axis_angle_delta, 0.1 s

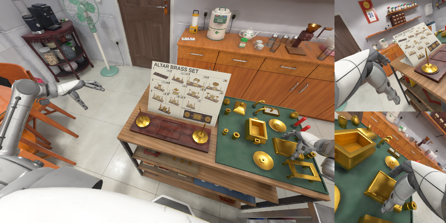R 575 -472 33, 2 0 -100, 100 0 2, 100, tips 9 -7 134, 26 109 135, 7 109 135, -11 43 71. L 466 523 178, 25 -38 -89, -88 30 -38, 104, tips 9 10 133, 25 -112 135, 6 -113 135, -11 -113 131. Base. Camera 126 23 653, 60 19 -77, 30 -95 0

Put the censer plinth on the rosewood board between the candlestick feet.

right position: 0.0 0.0 -1.0; rotation: -0.71 -0.66 -0.24 0.1; thumb: 0.0 0.1 0.0; middle: 0.0 -0.1 0.0; ring: 0.0 0.1 0.0
left position: 0.0 0.0 -0.1; rotation: -0.94 0.32 0.11 0.1
base: 0.0 0.0 0.0
